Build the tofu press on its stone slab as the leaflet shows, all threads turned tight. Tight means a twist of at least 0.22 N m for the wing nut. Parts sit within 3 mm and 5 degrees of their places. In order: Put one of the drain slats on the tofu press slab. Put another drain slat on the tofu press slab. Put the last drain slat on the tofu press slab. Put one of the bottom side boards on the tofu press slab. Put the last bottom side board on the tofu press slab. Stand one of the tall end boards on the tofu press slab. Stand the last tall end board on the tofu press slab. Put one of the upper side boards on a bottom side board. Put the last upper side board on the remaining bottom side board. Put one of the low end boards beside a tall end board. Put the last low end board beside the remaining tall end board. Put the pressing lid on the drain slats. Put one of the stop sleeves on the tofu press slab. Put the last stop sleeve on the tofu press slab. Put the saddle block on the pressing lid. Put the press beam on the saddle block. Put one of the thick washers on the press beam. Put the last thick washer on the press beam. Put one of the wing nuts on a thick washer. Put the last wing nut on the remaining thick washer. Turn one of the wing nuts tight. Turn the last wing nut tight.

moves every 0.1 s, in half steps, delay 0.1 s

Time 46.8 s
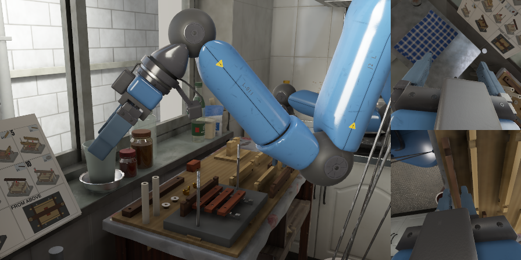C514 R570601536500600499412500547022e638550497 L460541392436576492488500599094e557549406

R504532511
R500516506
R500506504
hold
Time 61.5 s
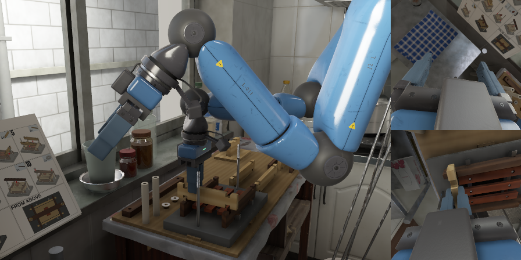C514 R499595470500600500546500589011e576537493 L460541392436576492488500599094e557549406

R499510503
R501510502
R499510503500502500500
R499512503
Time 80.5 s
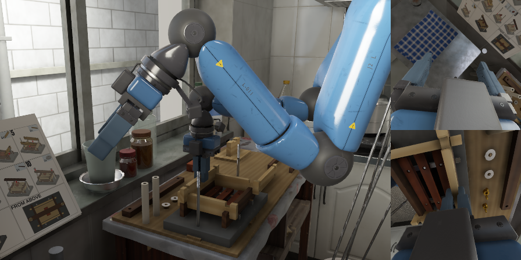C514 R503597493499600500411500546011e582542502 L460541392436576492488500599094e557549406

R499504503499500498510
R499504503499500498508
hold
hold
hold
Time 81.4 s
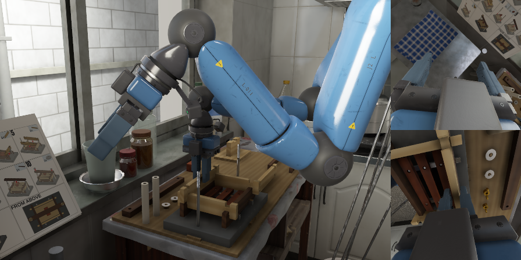C514 R503595493500600500411500546019e582542502 L460541392436576492488500599094e557549406

R512458525
R524470551500500500503
R538484580
R551498598
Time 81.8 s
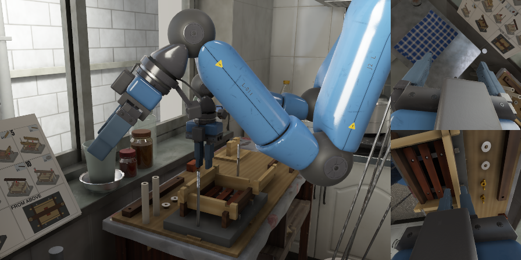C514 R507587500500600500411500546019e587544505 L460541392436576492488500599094e557549406

R559506608
R569514604
R578518594
R587524580
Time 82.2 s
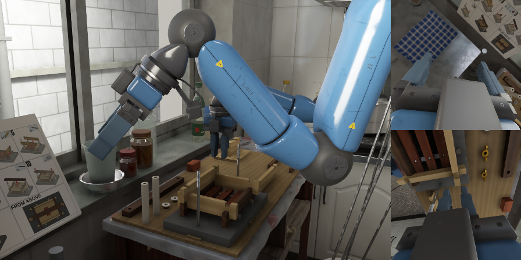C514 R522588522500600499411500546022e600549511 L460541393436576492488500599094e557549406

R599530567
R604536558
R604538552
R594540543
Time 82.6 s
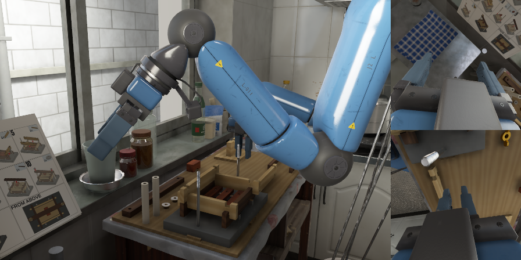C514 R544594536500600499411500546022e618552508 L460541392436576492488500599094e557549406

R576542535
R551544527
R525544516
R509534507
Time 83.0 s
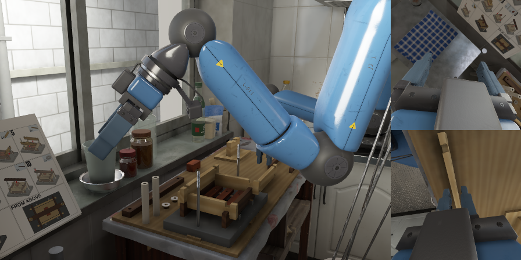C514 R559603542500600500411500546022e627552503 L460541392436576492488500599094e557549406

hold
R501506502
hold
hold
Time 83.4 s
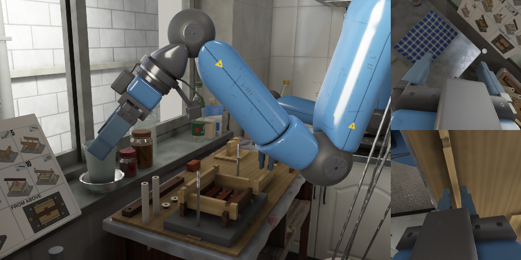C514 R559606542500600500411500546022e628552503 L460541392436576492488500599094e557549406

R499514503
R499528503
R499530503
R501526502
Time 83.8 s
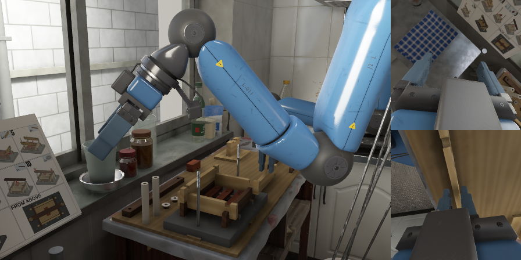C514 R559609542500600500411500546022e628552503 L460541392436576492488500599094e557549406

R499520503
R499516503500500500478
hold
hold
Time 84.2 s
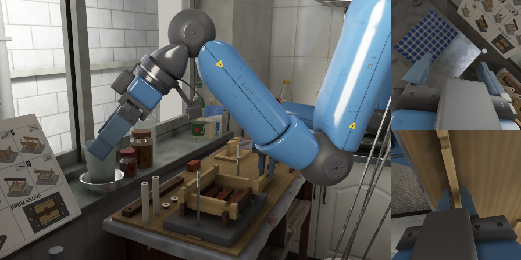C514 R559613542500600500411500546022e628552503 L460541392436576492488500599094e557549406

hold
hold
hold
R501498502
R501482497
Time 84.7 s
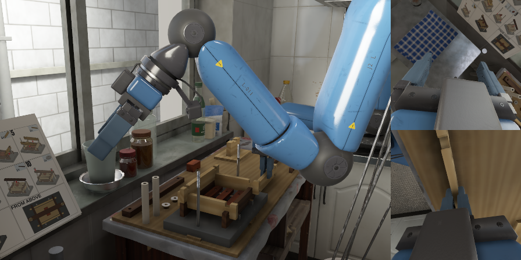C514 R559613542500600500411500546011e628552503 L460541392436576492488500599094e557549406

R503464490
R508448465
R514442437
R519448411
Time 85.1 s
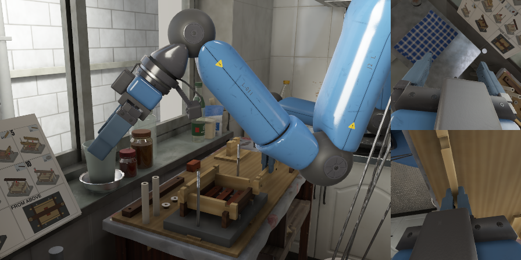C514 R561604536500600500411500546011e633551501 L460541392436576492488500599094e557549406

R518454397
R503460392
R482466393
R457474396
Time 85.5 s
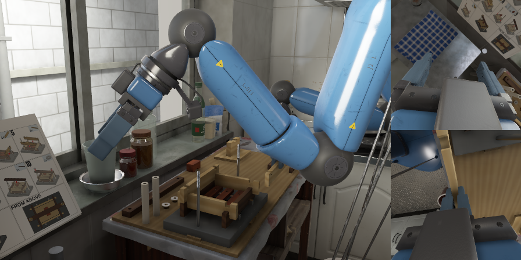C514 R562593513500600501411499546011e639551504 L461541392436576492488500599094e557549406

R438480402
R424482409 L497502503
R414482418
R414482428
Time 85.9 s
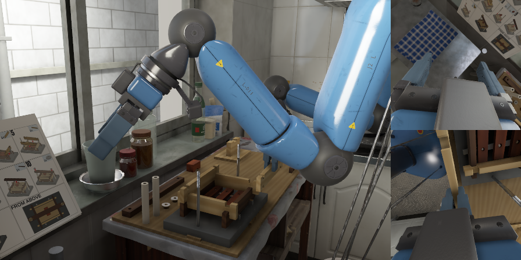C514 R549588492500600501411500546011e621552506 L460541393436576492488500599094e557549406

R419486441
R431496456
R447508469
R467520483
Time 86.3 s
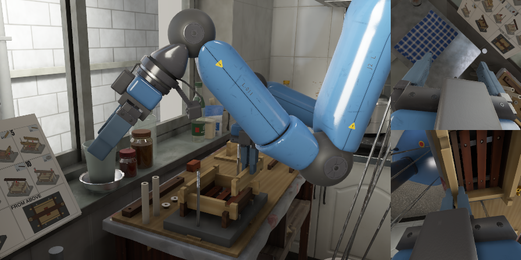C514 R533586480501600500411500546011e605550501 L460541392436576492488500599094e557549406

R487524494
R496516501
hold
hold
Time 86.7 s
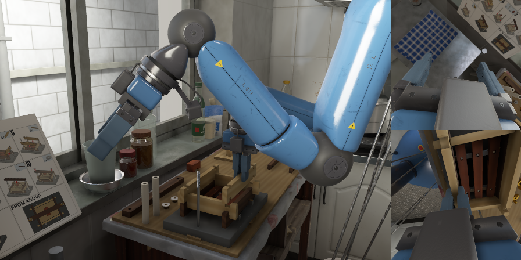C514 R530590478500600500411500546011e605550501 L460541392436576492488500599094e557549406

hold
R499502503
R499506503501500502500
R499510503
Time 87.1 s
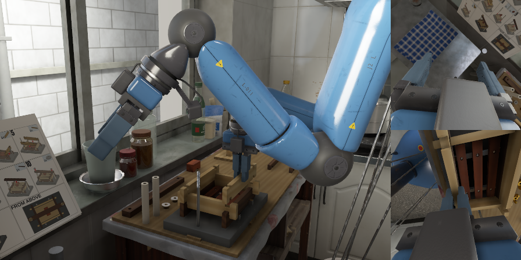C514 R530590478499600500411499546011e605550501 L460541392436576492488500599094e557549406

R500512504501500502500
R500512504
R499510503
R499510503
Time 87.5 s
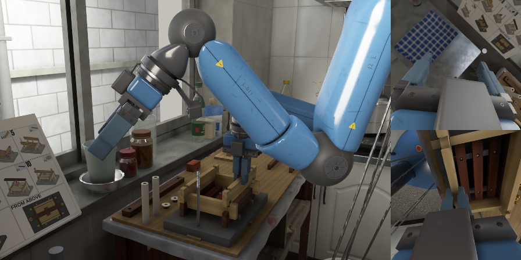C514 R530593479499600501411498546011e606550501 L460541392436576492488500599094e557549406

R501512502
R501512502
R499512503
R499512503
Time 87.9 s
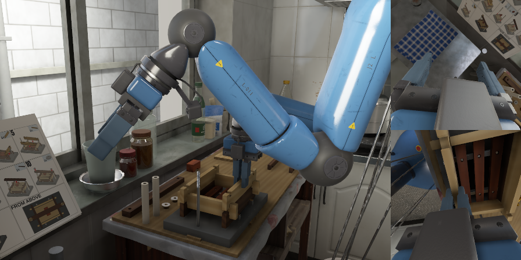C514 R530595478499600501411499546011e606550501 L460541392436576492488500599094e557549406

R499510503
R499510503
hold
hold
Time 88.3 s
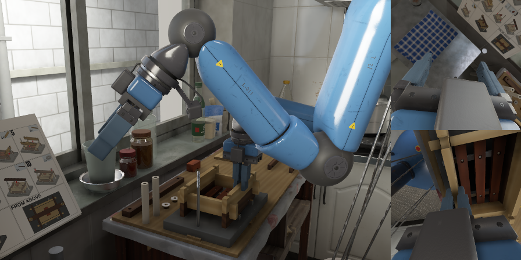C514 R530596478499600501411498546011e606550501 L460541392436576492488500599094e557549406

R499504503500500500510
R499504503500500500508
hold
hold
R499498503
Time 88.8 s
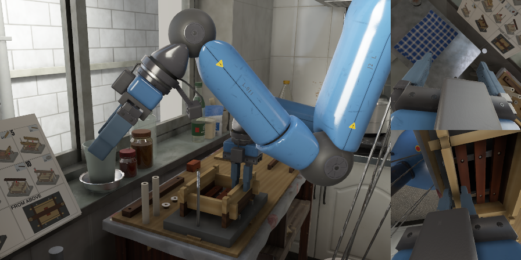C514 R530597478499600501411498546019e606550501 L460541392436576492488500599094e557549406

R500480504
R500464506
R505460519
R513468538
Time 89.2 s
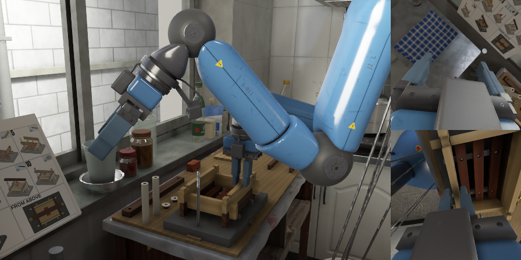C514 R530591479498600501411498546019e606550501 L460541392436576492488500599094e557549406

R525482563
R534494588499500498503
R541504604
R542510613
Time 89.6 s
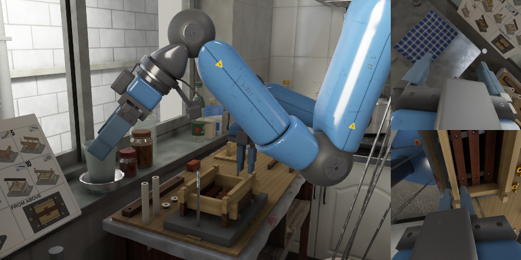C514 R536587494499600500411499546019e615552505 L460541392436576492488500599094e557549406

R543512616
R543512614
R543512614
R543514614
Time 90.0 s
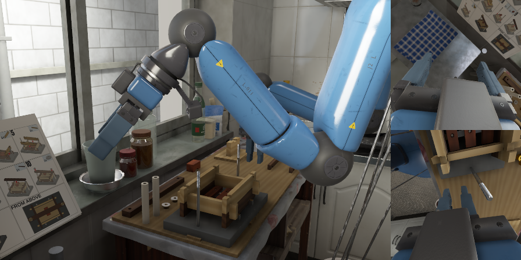C514 R546589518499600500411499546022e623552506 L460541392436576492488500599094e557549406

R543514616
R541514617
R541514617
R541512617
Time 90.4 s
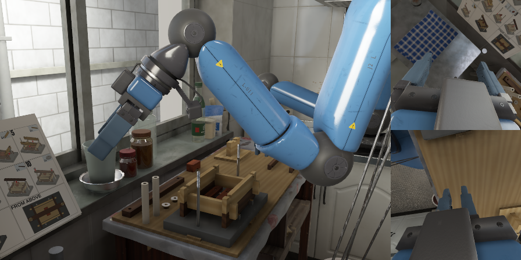C514 R557592543499600500411499546022e624552506 L460541392436576492488500599094e557549406

R543514616501500497500
R543516616
R541518617
R541522617
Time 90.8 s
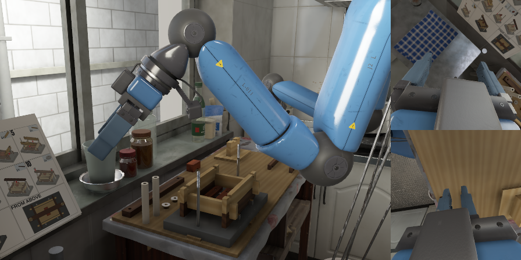C514 R567594567500600499411500547022e618552512 L460541392436576492488500599094e557549406

R541530611
R538536603
R529544585
R520548563
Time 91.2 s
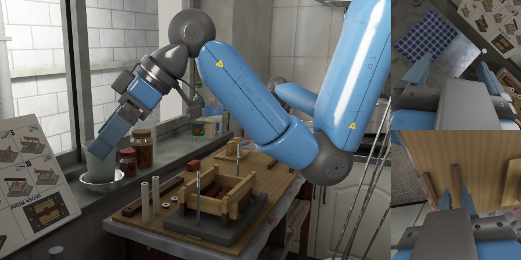C514 R576601589500600500411500547022e614550523 L460541392436576492488500599094e557549406

R510548537
R502542516
R498526507500500500500
hold
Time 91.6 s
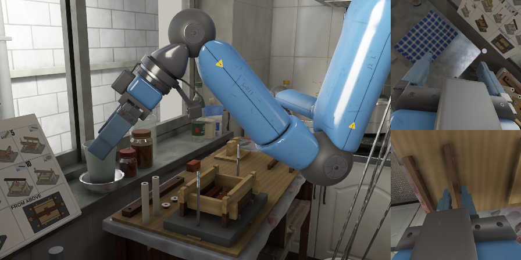C514 R578610595500600500411500546022e613549526 L460541392436576492488500599094e557549406

hold
hold
R501516504
R501530504
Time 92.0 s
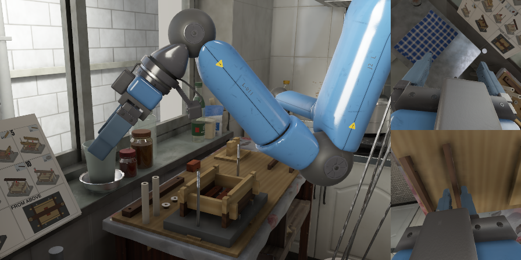C514 R578611596500600500411500546022e613549526 L460541392436576492488500599094e557549406

R499532503502500499500
R499526503
R499520503
R499516503500500500478
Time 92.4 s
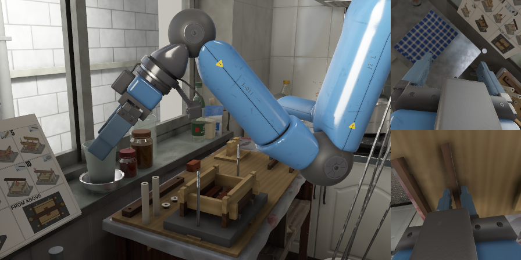C514 R578616596500600501411500546022e613549526 L460541392436576492488500599094e557549406

hold
hold
R499504503
hold
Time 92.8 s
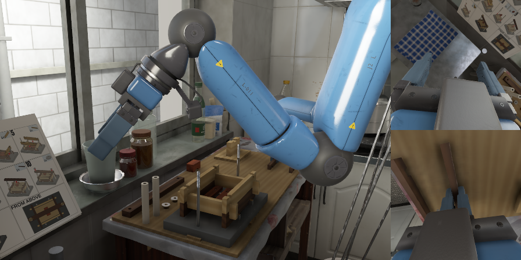C514 R578617596500600501411500546011e613549526 L460541392436576492488500599094e557549406

hold
R499500503
R496484500
R489466494
R469456476
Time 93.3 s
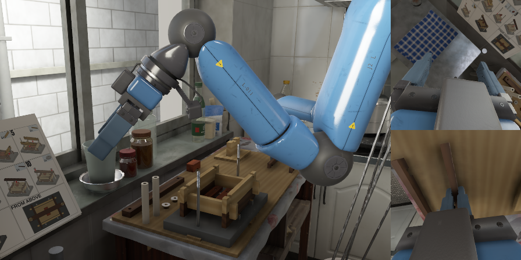C514 R577613595500600501411500547011e613549525 L460541392436576492488500599094e557549406

R446456455
R427462438
R417468429
R413476425
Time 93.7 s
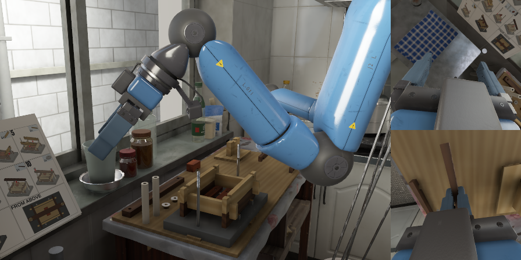C514 R563604582500600501411500546011e612550520 L460541392436576492488500599094e557549406

R413480425
R413482425
R412482423
R415482419
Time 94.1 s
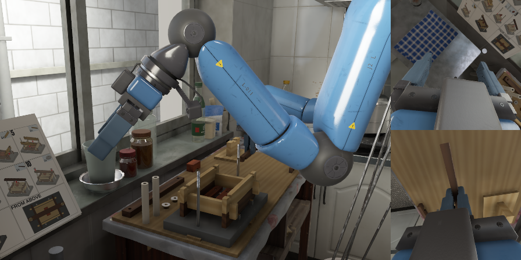C514 R544599565500600501411500546011e607550518 L460541392436576492488500599094e557549406

R416482417
R417480414
R421480413498502501500
R426478411498522501500
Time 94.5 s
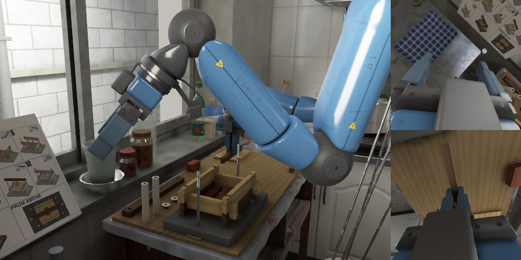C514 R526594546500600501412500547011e598548516 L460541392436576492488500599094e557549406

R432478408498544501500
R435476405498556501500
R440476401498562501500
R449476397498566501500
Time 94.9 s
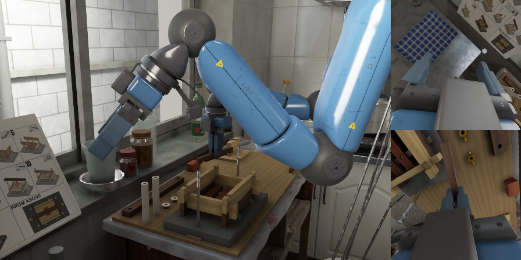C514 R512588524500600501436500577011e589545512 L460541392436576492488500599094e557549406

R459478394500568500500
R470482389500566500500
R479484386498566501500
R492486387498568501500
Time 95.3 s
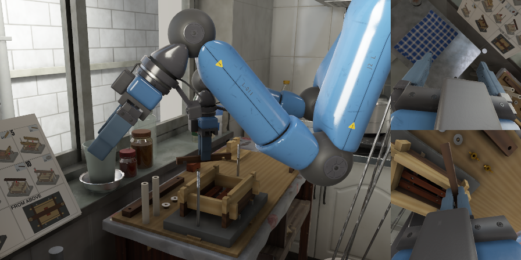C514 R504584500500600501482499598011e582542504 L460541392436576492488500599094e557549406

R503490387498568501500
R509498391498564501500
R508504400498558501500
R507516420500548500500
